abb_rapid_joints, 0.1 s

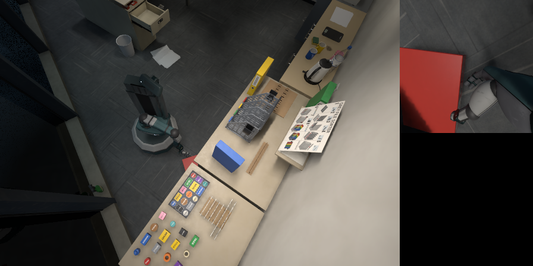R joints -75 83 105 -41 170, 194 469 88, 14 93 -35, 5 -36 -93, 69, tips 15 5 125, 21 89 125, 4 89 125. Torso joints 135. Base. Camera 732 667 2286, -36 -5 -93, -22 98 3
MoveAbsJ [-75.1,82.9,104.8,-40.7,170.0], vmax, fine, tool0;
g_MoveTo 69.2;
Set_thumb [15.0,4.8,124.6];
Set_index [21.0,88.8,125.5];
Set_middle [4.4,89.3,125.3];
Set_torso [134.5];
Set_base [0.0,0.0,0.0];

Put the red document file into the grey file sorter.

MoveAbsJ [-74.2,84.9,102.3,-40.2,170.1], vmax, fine, tool0;
g_MoveTo 69.5;
Set_thumb [15.1,4.6,124.6];
